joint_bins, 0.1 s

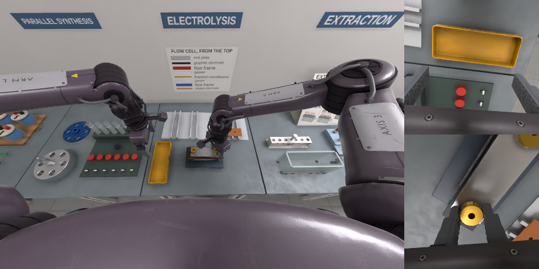R joints 94 21 -118 103 -64 -2 43, 415 -67 945, 0 0 -100, 80 61 0, 29. L joints 111 53 -116 122 -76 6 70, 400 215 1056, 0 0 -100, -100 -6 0, 110. Torso joints 846. Base. Head 0 57. Camera 125 1 1543, 54 0 -84, 0 -100 0

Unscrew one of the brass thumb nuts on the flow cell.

131 124 120 127 136 130 89 0 126 128 127 127 130 125 128 255 132 128 128 128 128 128
